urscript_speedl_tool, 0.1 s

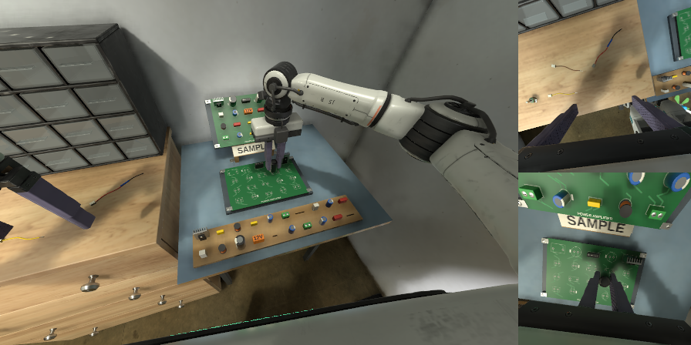R 46 409 392, 0 100 -2, 96 0 27, 23. L -383 292 131, 0 100 0, 99 0 14, 128. Base. Head -8 49. Camera 1328, 0 75 66, 100 0 0

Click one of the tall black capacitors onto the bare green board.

speedl(in_tool([0.116, 0.034, 0.032, 0.00, 0.00, 0.00]), a=5) # right
rq_move(255) # right
speedl(in_tool([0.000, 0.000, 0.000, 0.00, 0.00, 0.00]), a=5) # left
rq_move(0) # left
set_base([0.000, 0.000, 0.00])
set_head([0.00, 0.00])
